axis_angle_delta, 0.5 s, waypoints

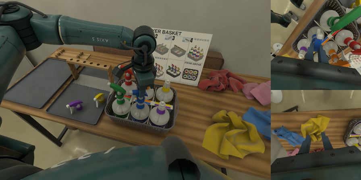R 330 -330 1056, 16 3 -99, -19 98 0, 34. L 423 83 1006, 0 0 -100, 87 49 0, 14. Base. Head 15 48. Camera 103 20 1378, 65 17 -74, 26 -97 0

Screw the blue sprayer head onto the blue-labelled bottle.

right position: 0.2 0.0 0.0; rotation: 0.01 1.00 -0.07 0.3
left position: 0.0 0.0 0.3; rotation: 0.00 0.00 1.00 23.0; gripper: 0.0
base: 0.0 0.0 0.0
